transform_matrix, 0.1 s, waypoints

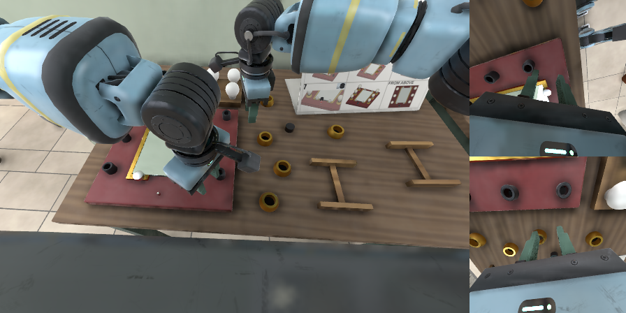R 561 -29 884, 0 0 -100, 99 17 0, 36. L 354 66 885, 1 1 -100, -85 52 0, 36. Base. Camera 202 2 1234, 52 2 -85, 4 -100 0
right matrix: -0.168 0.986 -0.001 0.561 0.986 0.168 0.000 -0.029 0.000 -0.001 -1.000 0.884; gripper: 0.036
left matrix: -0.522 -0.853 0.008 0.354 -0.853 0.522 0.005 0.066 -0.009 -0.004 -1.000 0.885; gripper: 0.036
base: 0.000 0.000 0.000

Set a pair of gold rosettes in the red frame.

right matrix: -0.163 0.987 0.000 0.561 0.987 0.163 -0.002 -0.028 -0.002 0.000 -1.000 0.884; gripper: 0.067
left matrix: -0.522 -0.853 0.003 0.354 -0.853 0.522 0.001 0.065 -0.003 -0.002 -1.000 0.885; gripper: 0.067
